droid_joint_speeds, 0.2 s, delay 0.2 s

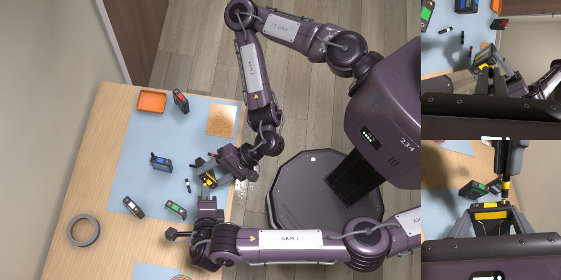R joints 63 71 -97 134 9 -76 -148, 496 -236 172, 83 -22 -52, 30 -60 74, 64. L joints 91 -14 -110 29 -49 73 121, 536 -195 226, -46 -71 -54, -36 -40 84, 8. Torso joints 721. Camera 686 40 1302, -22 -30 -93, -81 58 0

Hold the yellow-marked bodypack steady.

[-0.04, 0.01, 0.04, 0.00, -0.02, 0.00, 0.00, 0.50, 0.00, 0.00, 0.00, 0.01, 0.01, 0.00, 0.02, 1.00, -0.001]
